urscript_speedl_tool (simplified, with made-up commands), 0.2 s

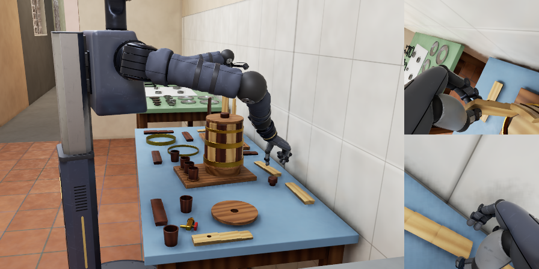R 306 500 1382, -5 99 14, 94 0 35, 54, tips 15 12 124, 24 81 125, 6 81 125, -10 40 66, -22 39 59. L 131 309 1935, -20 98 3, -28 -3 -96, 5, tips 15 -36 124, 25 -55 126, 7 -57 125, -10 -43 56, -22 -41 51. Base. Camera 559, 0 27 96, 100 -2 0

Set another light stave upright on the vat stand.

right: speedl(in_tool([0.001, 0.002, 0.005, 0.00, 0.01, 0.04]), a=5)
right: rq_move(111)
right: set_thumb([0.000, 0.000, 0.000])
right: set_index([0.000, 0.000, 0.000])
right: set_middle([0.000, 0.000, 0.000])
right: set_ring([0.000, 0.000, 0.000])
right: set_little([0.000, 0.000, 0.000])
left: speedl(in_tool([0.000, -0.002, -0.002, 0.00, 0.00, 0.00]), a=5)
left: rq_move(255)
left: set_thumb([0.000, 0.000, 0.000])
left: set_index([0.000, 0.000, 0.000])
left: set_middle([0.000, 0.000, 0.000])
left: set_ring([0.000, 0.000, 0.000])
left: set_little([0.000, 0.000, 0.000])
set_base([0.000, 0.000, 0.00])
